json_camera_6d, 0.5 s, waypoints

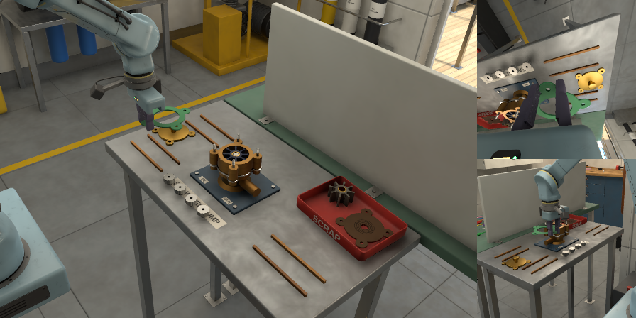R -215 -92 1073, -3 80 60, -57 -51 65, 26. Base. Camera 717, 4 -80 -60
{"arm": {"position": [-0.215, -0.092, 1.073], "rotation": [-0.824, 0.318, -0.469, -0.566, -0.512, 0.646], "gripper": 0.026}, "base": [0.000, 0.000, 0.000]}

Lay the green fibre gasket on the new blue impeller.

{"arm": {"position": [-0.079, -0.073, 1.046], "rotation": [-0.999, -0.023, -0.039, -0.017, -0.602, 0.798], "gripper": 0.021}, "base": [0.000, 0.000, 0.000]}
